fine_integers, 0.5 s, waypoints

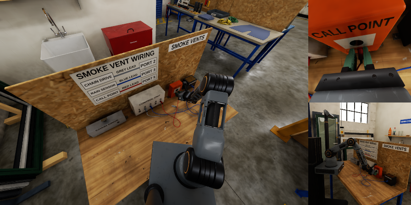R 626 23 57, 64 49 -58, 61 -79 0, 20. Base. Head 6 54. Camera 12 174 755, 58 6 -81, 10 -99 0
62558,2283,5654,-24280,-8218,-12429,2005,0,0,0,1001,9489

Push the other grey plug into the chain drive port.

61746,1680,6713,-24307,-8126,-12474,3007,-4,0,1,982,9474
